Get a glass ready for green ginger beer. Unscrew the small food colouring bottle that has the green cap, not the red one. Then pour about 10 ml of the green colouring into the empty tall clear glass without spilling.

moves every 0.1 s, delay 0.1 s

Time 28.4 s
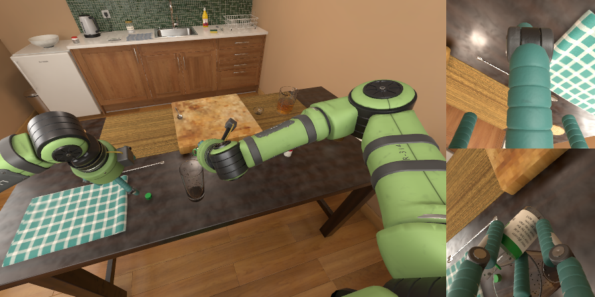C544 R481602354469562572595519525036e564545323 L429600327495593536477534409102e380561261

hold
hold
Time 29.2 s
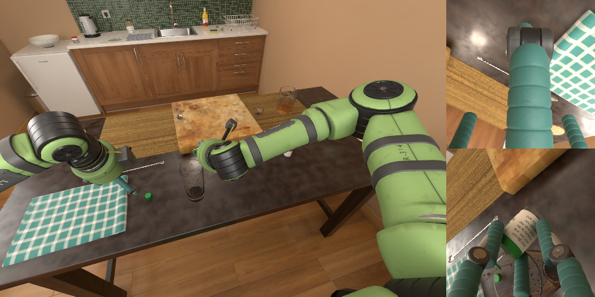C544 R481602354468561572595519525036e565545323 L429600327495593536477534409102e380561261

R509497503498503504500
R518494506496504507500
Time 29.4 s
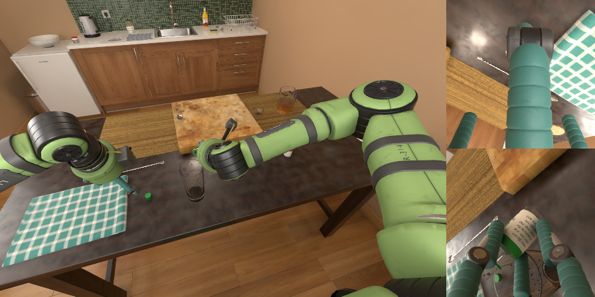C544 R481602354468561572595519525036e565545323 L429600327495593536477534409102e381561261

R525492508495506510500
R533492511493508514500
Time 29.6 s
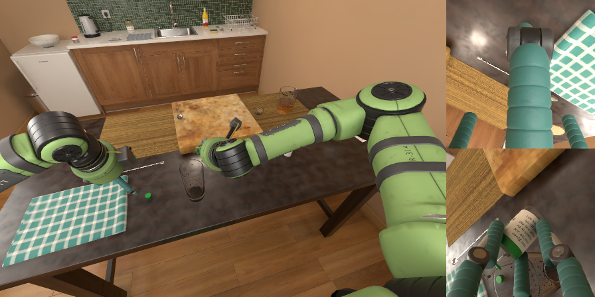C544 R484601355468562572595524522036e569545322 L429600327495593536477534409102e381561261

R538494513492510516500
R541501514491510517500
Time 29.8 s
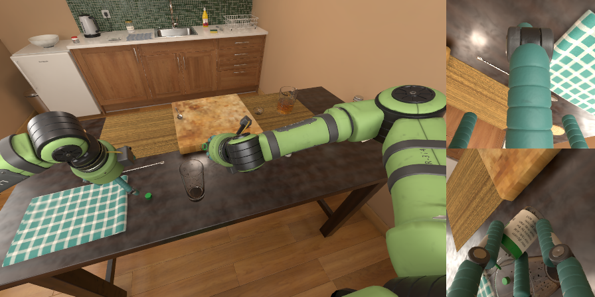C544 R490599357466562571593532516036e577546319 L429600327495593536477534409102e381561261

R541507514491510517500e544511472
R541515515491510517500e538512472
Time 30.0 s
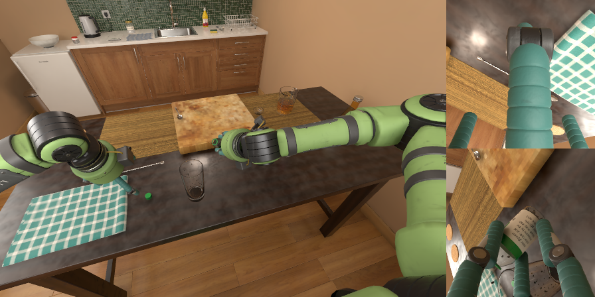C544 R497599360464562569590543508036e586547314 L429600327495593536477534409102e380561261

R540519515491510517500e534512472
R540522514491510517500
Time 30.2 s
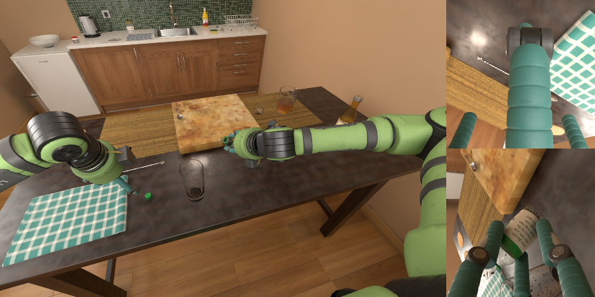C544 R505601363461562568585553499036e594550309 L429600327495593536477534409102e380561261

R541524514490510516500
R541527514490510516500
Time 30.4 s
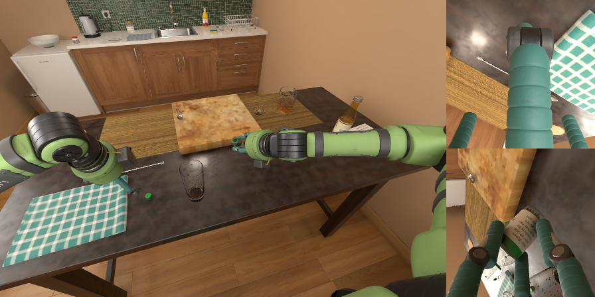C544 R513606365459562567578562490036e600552304 L429600327495593536477534409102e380561261

R540530514490510515500
R538536513490510515500
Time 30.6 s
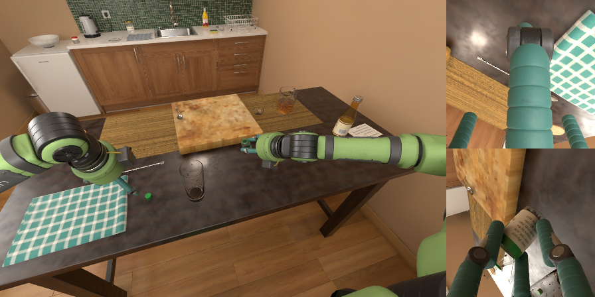C544 R520610368457562565570569481036e604555299 L429600327495593536477534409102e380561261

R537541513490509514500
R536544512490509514500
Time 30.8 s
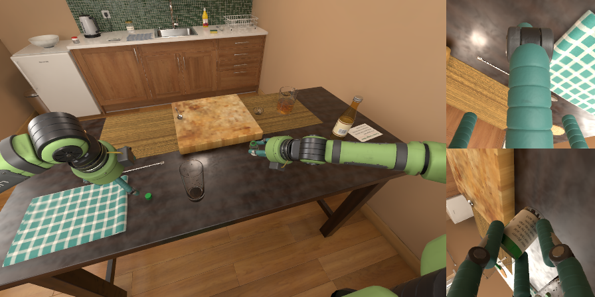C544 R528617371455562564561574472036e607556296 L429600327495593536477534409102e380561261

R534544512490508513500
R527539509492507510500
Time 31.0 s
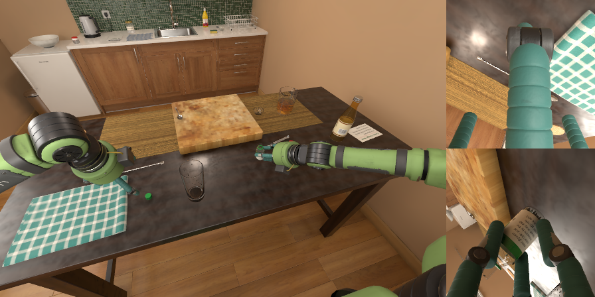C544 R535625373452562562552577463036e607559295 L429600327495593536477534409102e380561261

R520533507494505507500
R511525504497503504500
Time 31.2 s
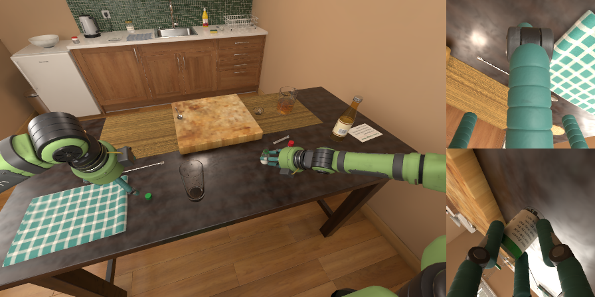C544 R540633375451562561544578456036e607561295 L429600327495593536477534409102e380561261

R505518502
R501511500
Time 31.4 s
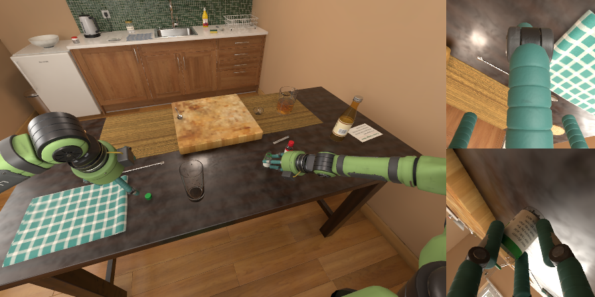C544 R543639376450562560541578453036e606563296 L429600327495593536477534409102e380561261

R500507500500500500517
R500503500
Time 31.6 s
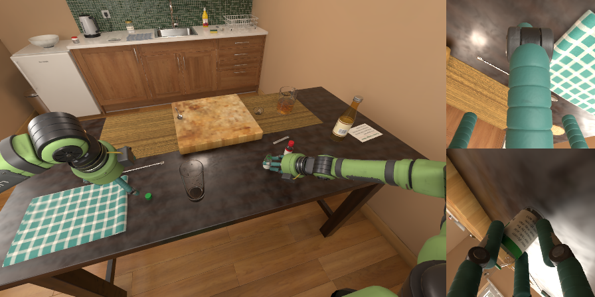C544 R544641376450562561540579453036e605565296 L429600327495593536477534409102e381561261

hold
hold
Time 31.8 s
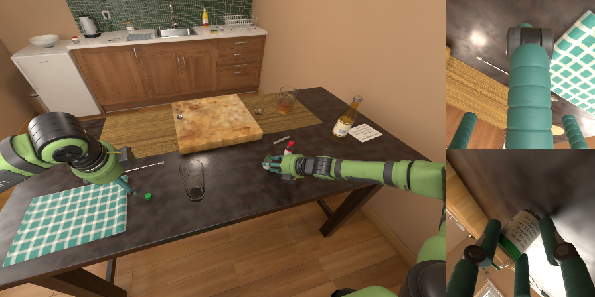C544 R543642377450561561540579453049e605565296 L429600327495593536477534409102e380561261

hold
hold
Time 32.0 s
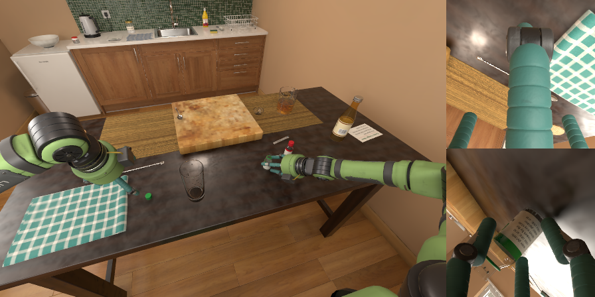C544 R544642376450562561540579453052e605565296 L429600327495593536477534409102e381561261

hold
hold
